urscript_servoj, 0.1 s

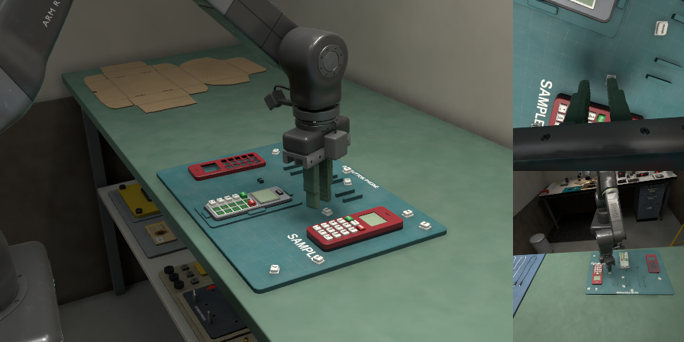R joints -15 50 84 0 47 -104, 584 76 44, 0 0 -100, 88 48 0, 20. Torso joints 455. Base. Camera 197 -777 507, 29 87 -40, 94 -35 -6
servoj([-0.2647, 0.8676, 1.4577, 0.0058, 0.8119, -1.8088])
rq_move(209)
set_torso([0.455])
set_base([0.000, 0.000, 0.0000])

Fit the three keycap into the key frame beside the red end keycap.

servoj([-0.2033, 0.9100, 1.3599, 0.0039, 0.8669, -1.4413])
